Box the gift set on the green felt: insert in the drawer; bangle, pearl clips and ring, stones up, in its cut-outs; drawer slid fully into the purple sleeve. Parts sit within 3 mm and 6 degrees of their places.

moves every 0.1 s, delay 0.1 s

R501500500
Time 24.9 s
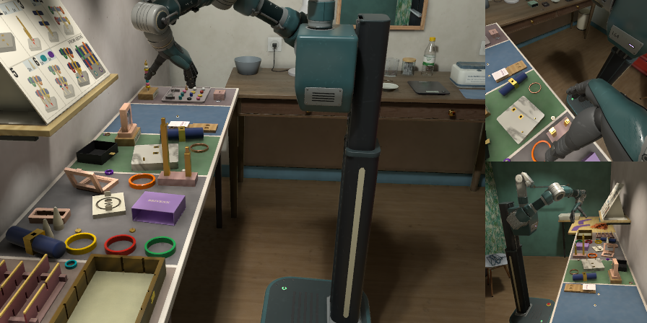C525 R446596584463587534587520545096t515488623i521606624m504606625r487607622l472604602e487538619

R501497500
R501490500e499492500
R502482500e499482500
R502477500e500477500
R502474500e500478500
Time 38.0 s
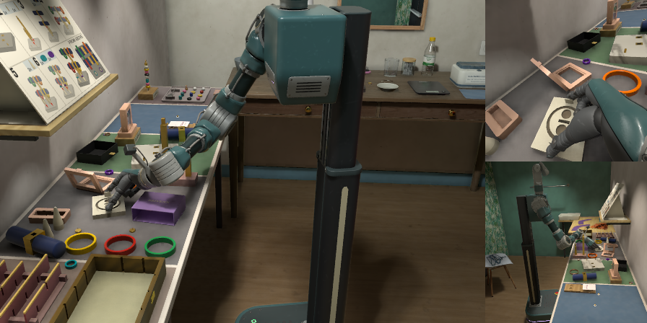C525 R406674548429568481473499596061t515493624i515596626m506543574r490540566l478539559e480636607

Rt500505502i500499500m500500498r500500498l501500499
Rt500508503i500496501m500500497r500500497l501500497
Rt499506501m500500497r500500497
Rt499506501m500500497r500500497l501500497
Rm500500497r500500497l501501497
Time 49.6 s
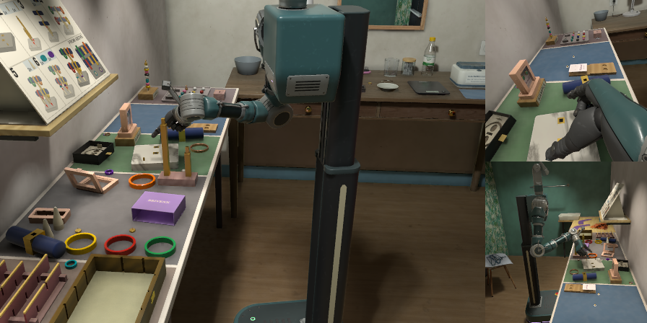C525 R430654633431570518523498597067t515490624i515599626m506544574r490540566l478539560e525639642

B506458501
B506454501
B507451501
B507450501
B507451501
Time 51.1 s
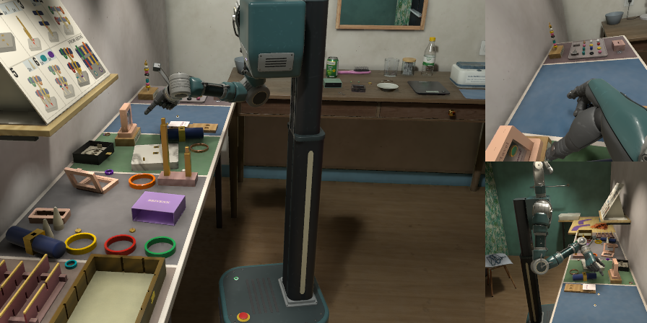C525 R414654688431570517522499597067t515490624i515599626m506544574r490540566l478539560e509639698

hold
hold
hold
hold
hold
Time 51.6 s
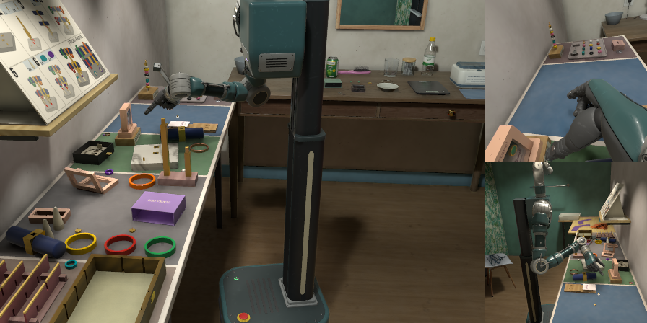C525 R414654688431570517522499597067t515490624i515599626m506544574r490540566l478539560e509639698

hold
Rt500499500i500505499
Ri500506498
Rt500499499
Rt500499500
hold
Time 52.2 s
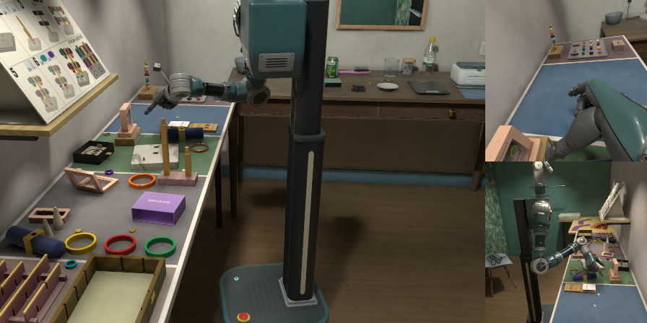C525 R414654688431570517522499597070t515489623i515605624m506544574r490540566l478539560e509639698

hold
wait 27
R498497499502496498500t500508502i500491502e502501499
R495495499503492496500t500514501i500485501e503501498
R494493499505489494500t500515500i499484497e500497506
R492491499506486492500t500511496i500488491
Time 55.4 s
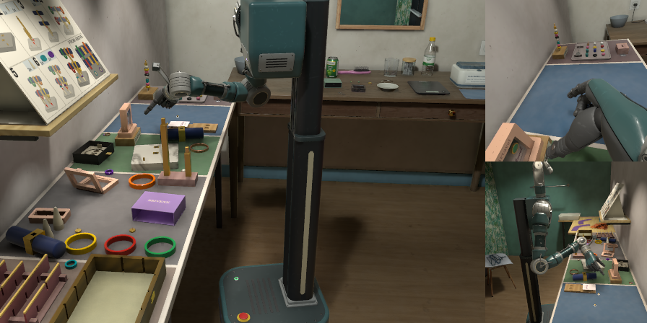C525 R413653688432572514517496599060t515495625i515596625m506544574r490540566l478539560e510640697

R491489499506485492500t500509491i500489484
R491488498507485492500t501511483i501489486
R491488497507484491500t501509486i502490492
R492489497507484491500t501511491i502491498
R492489497507485491500t501510497i501496500e487485521
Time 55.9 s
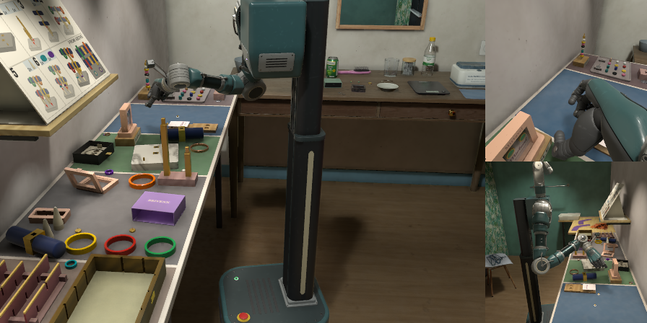C525 R408648687441581506487484598030t516515609i516575608m506544574r490540566l478539560e505635706

R492489497507485491500t500502499i500497499
R492489497507485491500t500506498i501492497m500500498r500501498l501500498
R493489497506484491500t500501500i500499500m500499500r499500500l501500500
R493489497506484492500m500500501r500500501
R493490497507484492500t500500501m500500501
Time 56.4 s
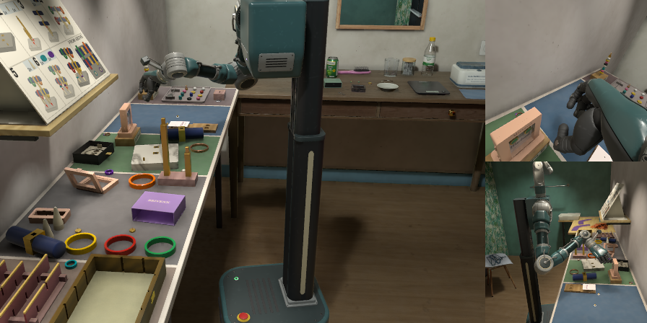C525 R404643686455589501457477587016t517524606i518566606m506544573r490540565l479539559e498627716

R493491497507484492500
R493492497506484492500e490480518
R493493498506484493500e492478518
R493494499506484494500
R493495499506483494500
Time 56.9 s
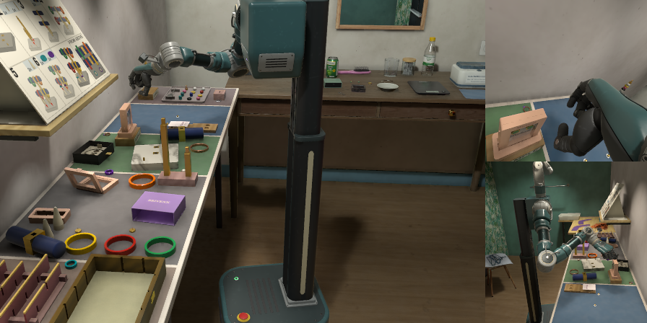C525 R400639685469595501430477567017t517524607i517570608m506544574r490540566l479539560e492617724

R493496499506483495500
R493497499506483495500
R494498499506482495500
R494499499505482496500
R493500500505482497500
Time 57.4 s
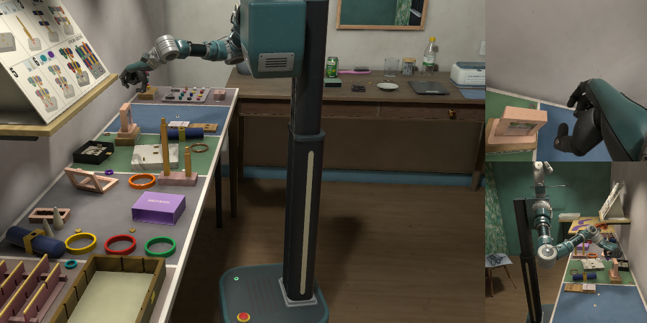C525 R396638685479598503410479538017t517524607i517570608m506544574r490540566l479539560e489606731

R493501500505482498500
R493502500506482498500
R494504501506482498500
R493504501505482499500
R494505500505482500500
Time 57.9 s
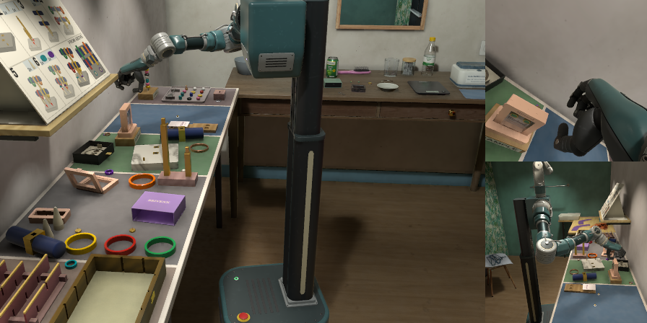C525 R392639686483598506402482503017t517524607i517570608m506544574r490540566l479539560e488596736

R493506500505482500500
R493507501505482500500
R493507501505482500500
R493508501505482501500
R493510500505482501500
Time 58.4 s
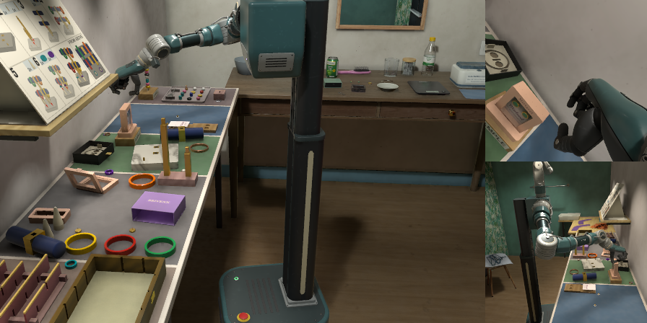C525 R388643687481598509406485468017t517524607i517570608m506544574r490540566l479539560e487590738

R493511500505482501500
R492511500505482501500
R492512500504482502500
R492513500504482502500
R493515500504481502500
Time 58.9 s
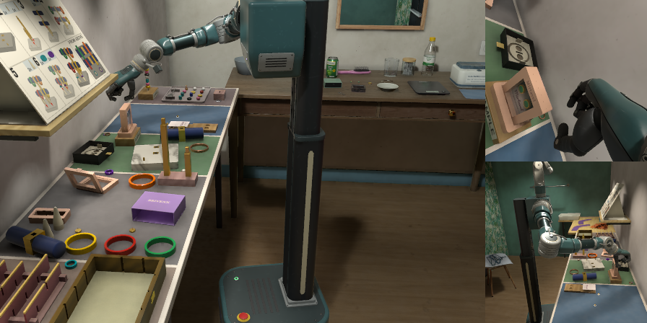C525 R383648688477597510421487440017t517524607i517570608m506544574r490540566l479539560e483589738

R493515500504481502500
R492515500504481502500
R492516499504481502500
R492517499504481502500
R492516499504481503500
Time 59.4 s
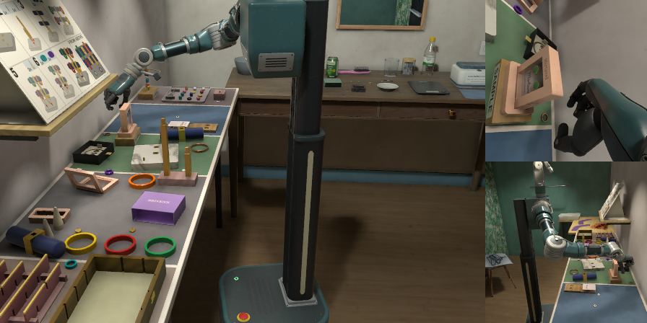C525 R378658688470595506450490414017t517524607i517570608m506544574r490540566l479539560e477595733

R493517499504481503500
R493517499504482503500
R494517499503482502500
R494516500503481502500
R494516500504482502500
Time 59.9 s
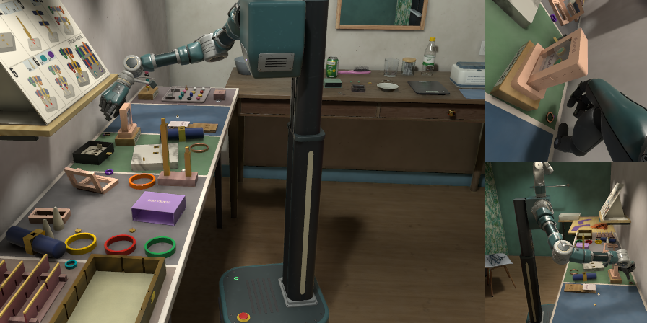C525 R373668688465594500483494402017t517524607i517570608m506544574r490540566l479539560e469605724

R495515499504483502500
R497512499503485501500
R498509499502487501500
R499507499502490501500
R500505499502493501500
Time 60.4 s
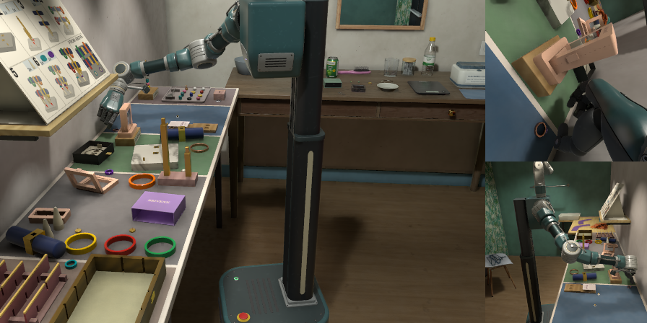C525 R370675687464593493513498401017t517524607i517570608m506544574r490540566l479539560e459608715

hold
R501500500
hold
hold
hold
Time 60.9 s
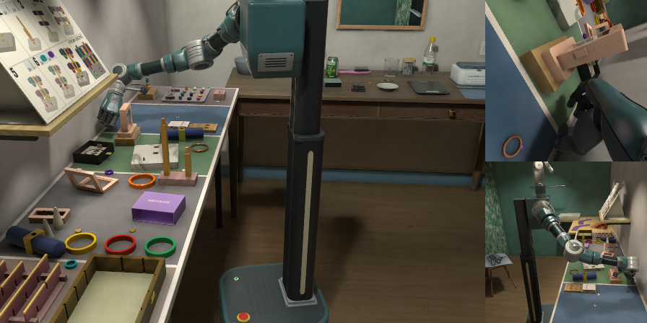C525 R370677687463593492519499402017t517524607i517570608m506544574r490540566l479539560e457609713

B498494500
B496484500
B494472500
B492465500
B491462501
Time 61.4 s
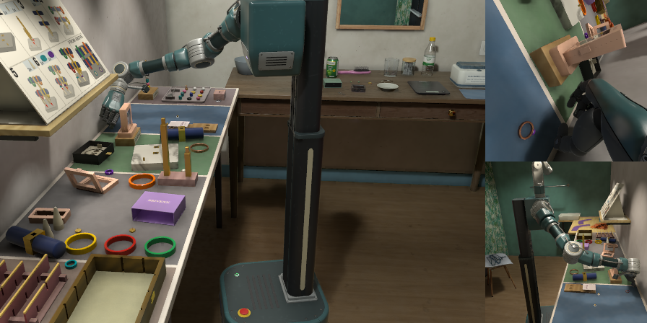C525 R371677695463593492519500402017t517524607i517570608m506544574r490540566l479539560e458609719

B492465501
B494472500
B496482500
hold
hold
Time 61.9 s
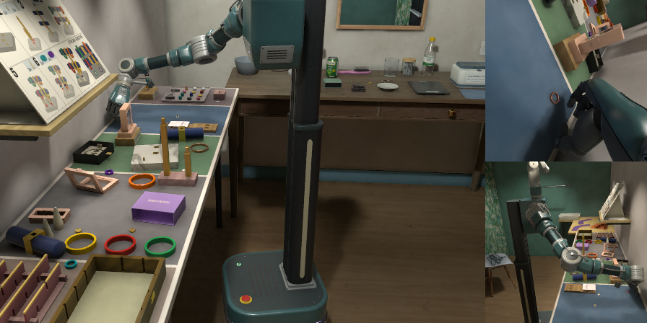C525 R372677711463593492519499402017t517524607i517570608m506544574r490540566l479539560e459609736

hold
hold
hold
hold
hold
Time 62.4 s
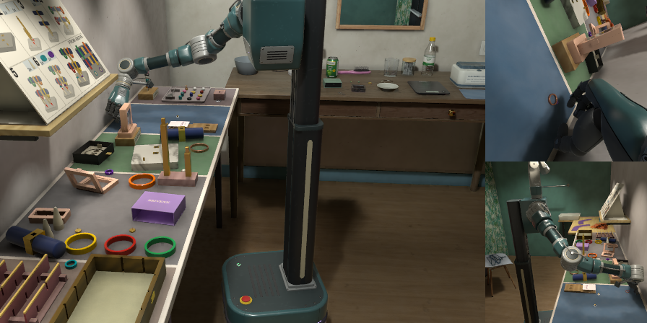C525 R372677710463593492520499402017t517524607i517570608m506544574r490540566l479539560e459609736

hold
hold
R504498497501501496500
R507498495502503491500
R510499493502504488500
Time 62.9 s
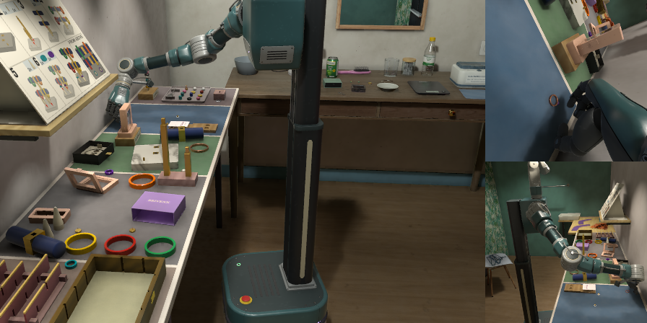C525 R373677710467594493518500402017t517524607i517570608m506544574r490540566l479539560e459608736

R511501493503504486500
R510502493502504486500
R509503493502504488500
R508503495501503490500
R506502496501502493500
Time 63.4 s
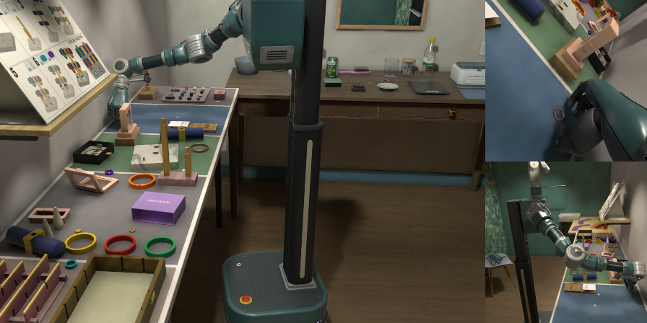C525 R378678707490600499511500401017t517524607i517570608m506544574r490540566l479539560e455607733

hold
R502500498500500499500
hold
hold
R501504500501501500500
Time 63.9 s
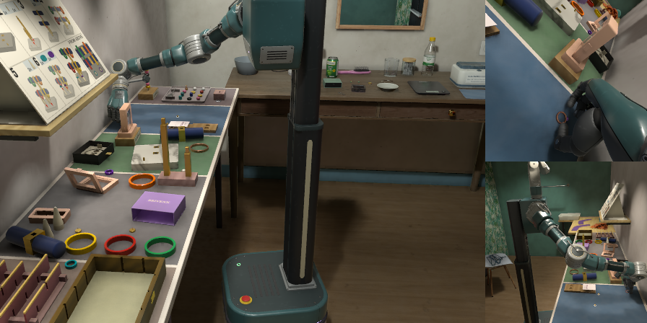C525 R379679706495600500510500400017t517524607i517570608m506544574r490540566l479539560e453607731

R501508500
R502508500500501499500
R502506499
hold
R501500499
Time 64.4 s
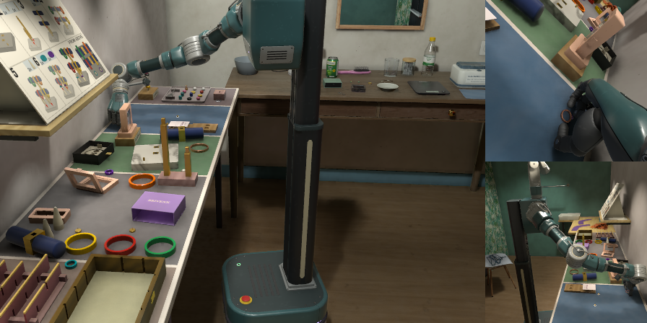C525 R380682706496600500508500400017t517524607i517569607m506544574r490540566l479539560e453608729

hold
hold
Rt501505500i500496501
hold
Ri500495501
Rt500502500i500495500
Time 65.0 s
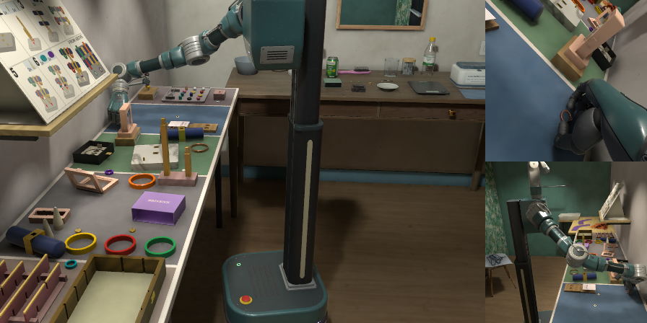C525 R380682706496600500508500400013t517527607i517567608m506544574r490540566l479539560e452608729

Rt500502500i501495500
Ri501495500
Rt500499500i500499500
Rt500500499i500499499m500500498r500500498l500500499
Rm500500497r500500497l500500497
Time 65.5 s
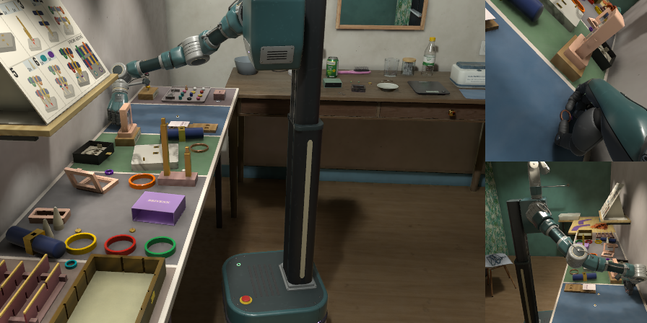C525 R379682706496600500508500400009t517529607i518562608m506543574r490540566l479539560e452608729

Rt500503499i500498500m500500497
Rm500500497r500500497l500500497
Rt500502500m500500497l500501498
Ri500497499r500501498
hold
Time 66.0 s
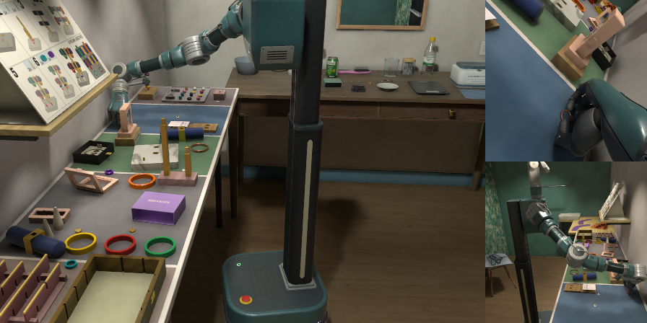C525 R380682706496600500508500400008t517530606i518562608m506544570r490540562l479540556e452608729

R502499499
R502498499
R501497499
R502491499500500501500
R505483499501500502500
R514477499501500503500
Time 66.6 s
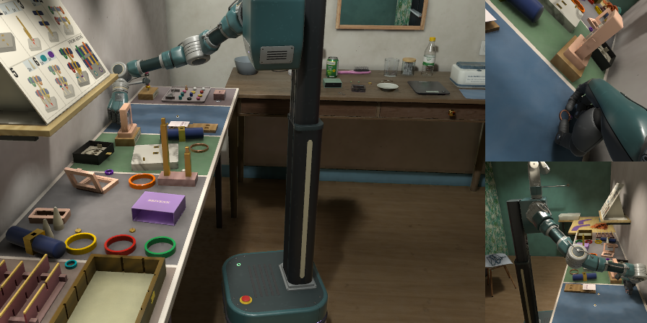C525 R380681706496600500508500400007t517530607i518562608m506543569r491541561l479540555e453608731

R526473497501500506500
R535473496502500508500e541486542
R542473495502500510500e545477543
R547474493501500509500
R547476493500500501500
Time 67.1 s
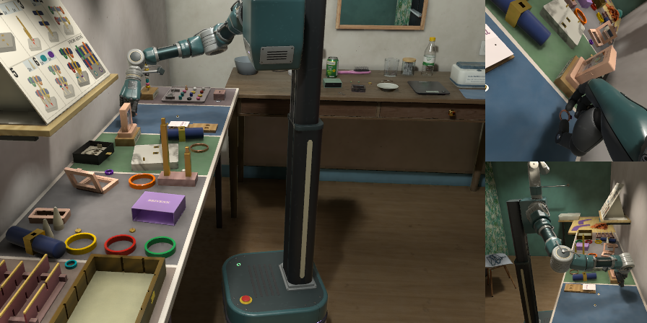C525 R393668706483599504507505400007t517530607i518562608m506543569r491541561l479540555e472601750

R543480494498500493500
R536487495497499490500
R531492496497499491500
R526495497498500493500
R519496498499500495500
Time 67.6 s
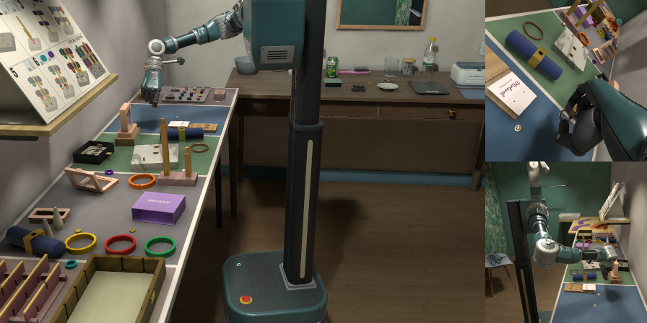C525 R414658704491600501508502400007t517530607i518562608m506543569r491541561l479540555e484588761

R510498498
hold
R501500499500500499500
hold
hold
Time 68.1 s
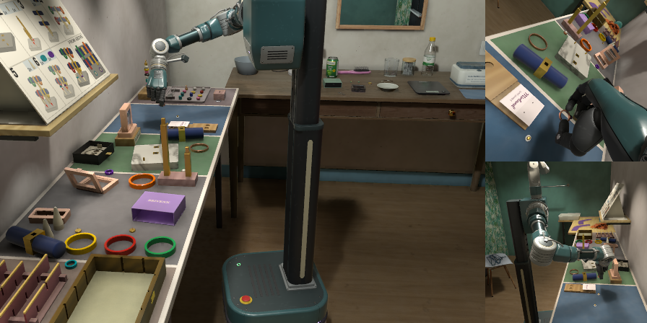C525 R419658703496600500508501400007t517530607i518562608m506543569r491541561l479540555e485586762

B500501500
B501507500
B502517500
B502529500
B503540500
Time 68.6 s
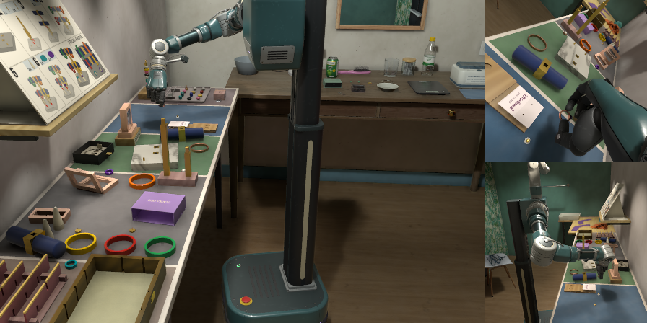C525 R419658701496600500508500400007t517530607i518562608m506543569r491541561l479540555e485586759

B504550500
B505556500
B505561500
B505564500
B505565500
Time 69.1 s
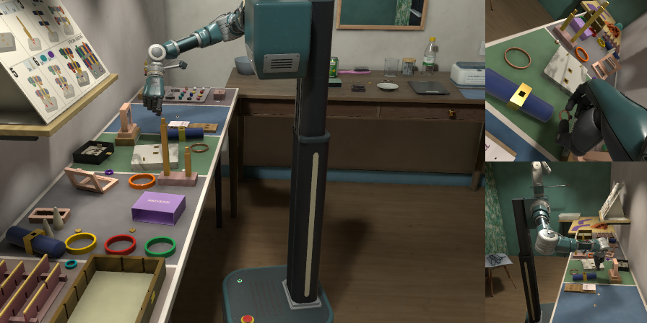C525 R421657673496600500508501400007t517530607i518562608m506543569r491541561l479540555e487586732

B505564500
B505561500
B505557500
B504550500
B504541500
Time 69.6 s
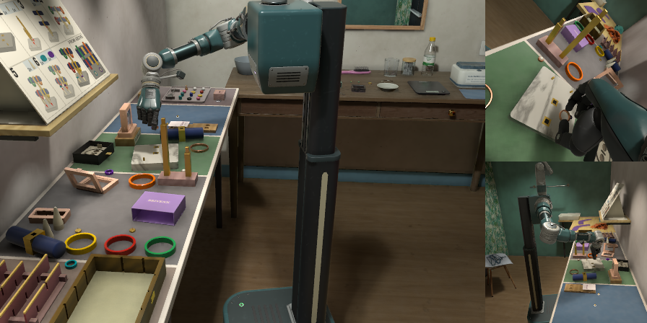C525 R423658639496600501508501400007t517530607i518562608m506543569r491541561l479540555e489586698

B503531500
B502520500
B500509500
hold
hold
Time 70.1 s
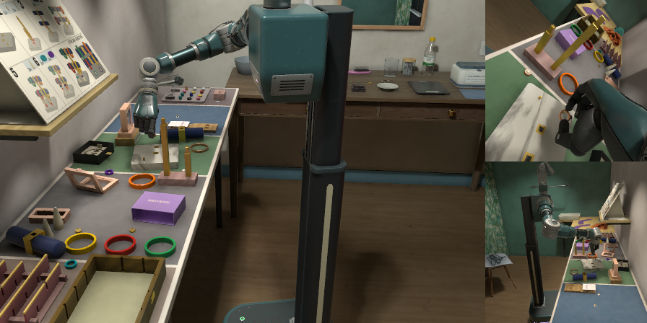C525 R424658624496600501508501400007t517530607i518562608m506543569r491541561l479540555e490586682

hold
hold
hold
hold
hold
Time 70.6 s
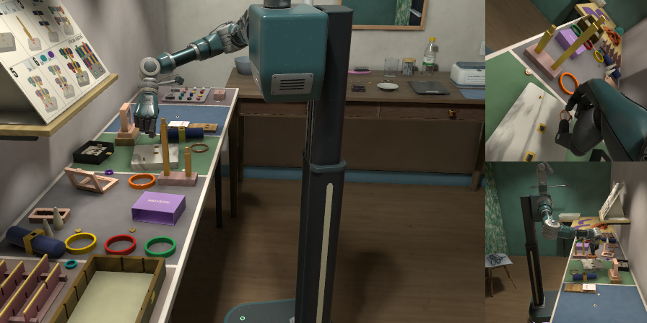C525 R424658624496600500508501400007t517530607i518562608m506543569r491541561l479540555e490586683

hold
R495496501502503497500
R488493502504506494500
R484492502506510493500
R483491502507513493500
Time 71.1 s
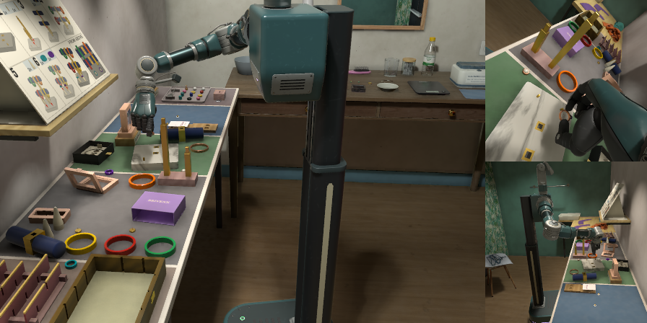C525 R421656625500600503504503400007t517530607i518562608m506543569r491541561l479540555e488588681

R485491501507516495500
R488491500507517498500
R491492499507518500500
R493493499506518502500
R494494499505518503500
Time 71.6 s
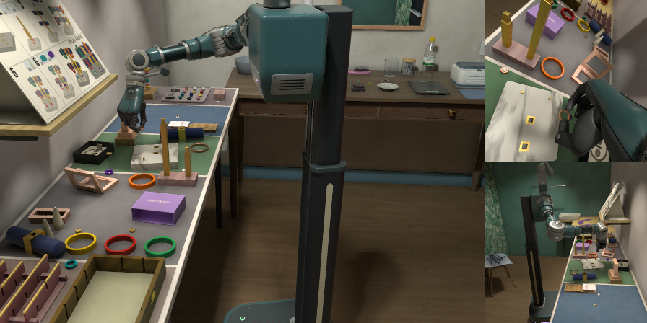C525 R414652626511598514475517405007t517530607i518562608m506543569r491541561l479540555e483589679

R495495498504518503500
R496495498504518504500t501502498r499500499
R496495498504518505500
R497496498503518505500
R497497499503518505500
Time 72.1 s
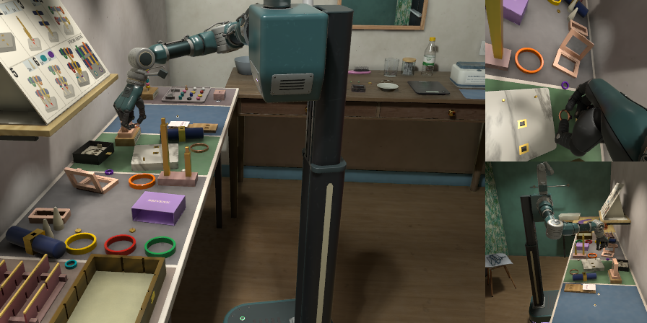C525 R411650626510598519447522418007t518530607i518562608m506543569r490541561l479540555e485586681

R497497500503518505500
R497497499502518505500
R498498499502519506500
R498499500502519506500
R497499501501518505500
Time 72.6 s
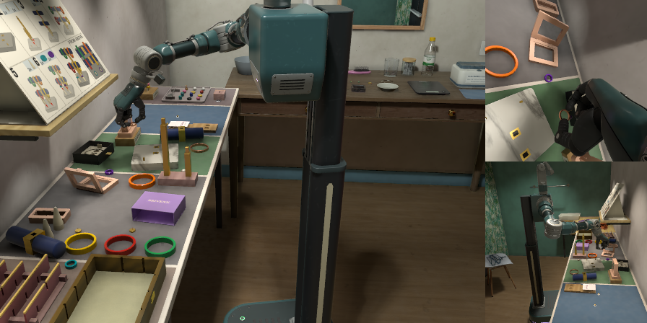C525 R408648626507597521418518445007t519531606i518562608m506543569r490541561l478540555e486586682

R497499501500518505500
R497500502500518505500
R497501502500518505500
R496502503500519505500t499501500i501496499
R496503504500519505500
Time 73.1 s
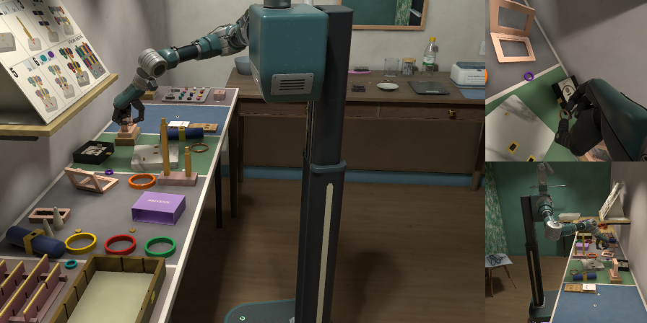C525 R406648627505598520403510476007t519531606i518562608m506543569r490541561l478540555e487589681

R495503505499518505500
R495504506498518504500
R495505506498519504500
R494506506498519504500
R494506506497518504500e496511493
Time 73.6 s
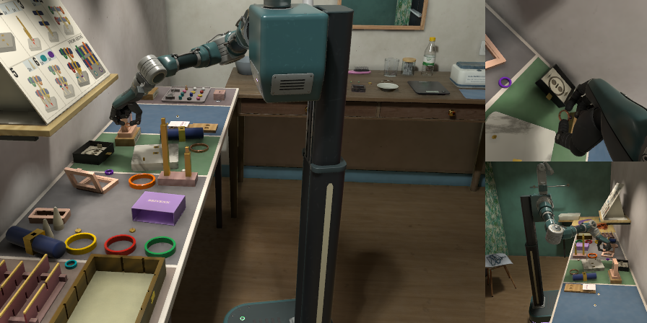C525 R403651630504599516401502511007t518530607i518562608m506543569r490541561l478540555e486596677

R494506506497518504500e496509494
R494507506497518504500e497513492
R494508505497518504500e497516490
R494509504496518504500e496516489
R493509503496518504500e496515489
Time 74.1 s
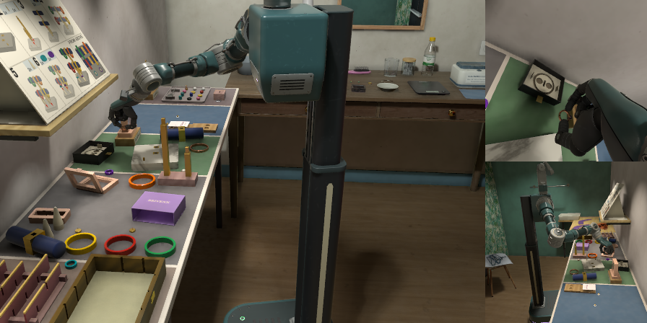C525 R399655634501600510411496544007t518530607i518562608m506543569r490541561l478540555e484603673

R493510503496518504500
R493509502496518504500
R494509501496518504500
R494509500496518504500
R494509499496518504500
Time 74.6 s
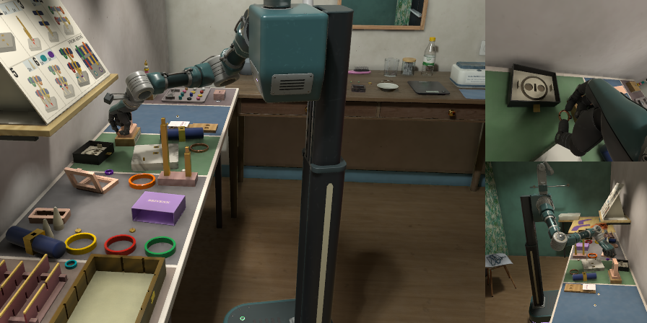C525 R395660635496600503429495570007t518530607i518562608m506543569r490541561l478540555e481612666

R494509499496519504500
R494509498497519503500
R494508498497518503500
R494508497497518502500e489509482
R495508497497519502500
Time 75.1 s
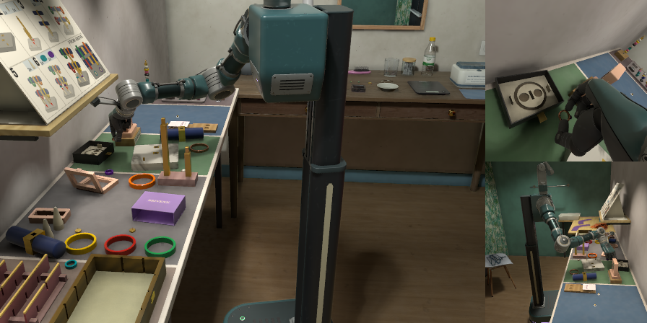C525 R390666634489599498460497592007t518530607i518562608m506543569r490541561l478540555e477620655

R495507496497519502500
R496507496498519501500
R496506495499518500500
R496505495499517500500
R497504496499515500500
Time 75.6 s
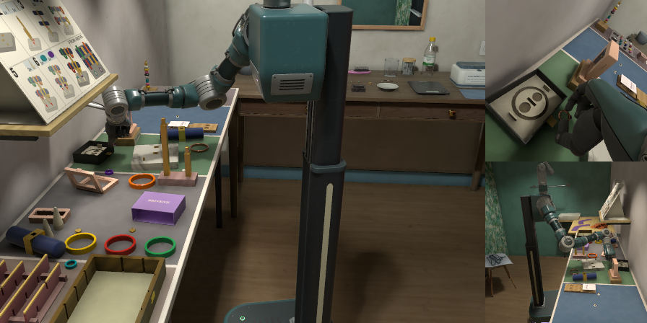C525 R387670632486599499495501600007t518530607i518561608m506543569r490541561l478540555e470625644

R498503497500513499500
R499501497501510499500
R500501497500507499500
R500500498500504500500
hold
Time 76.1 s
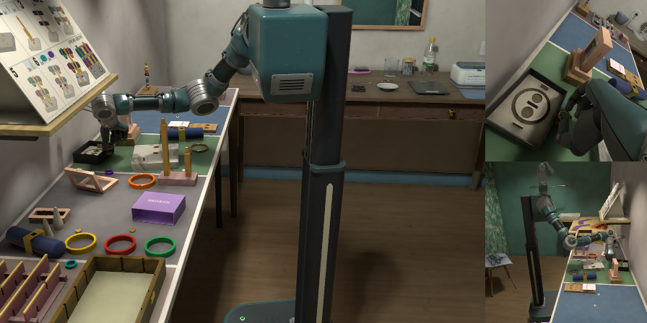C525 R386672631488599501516501599007t518530607i518561608m506543569r490541561l478540555e465626635

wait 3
R501499500
hold
R501499500
hold
hold
R502506499500500498500
